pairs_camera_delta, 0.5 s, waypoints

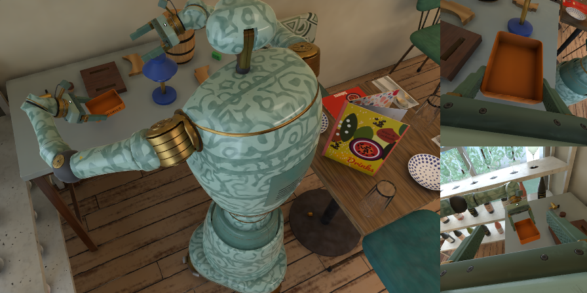R -261 -323 1128, -86 51 0, -43 -73 52, 110. L -446 -137 1268, 67 -5 74, 58 66 -48, 89. Base. Camera 1850, 2 -59 -81

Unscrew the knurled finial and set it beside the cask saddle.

L: position x=+39 y=-61 z=-75 rotation rx=+16.6 ry=+26.8 rz=-10.3 grip=-10 | base forward=+0 left=+0 turn_left=+0.0
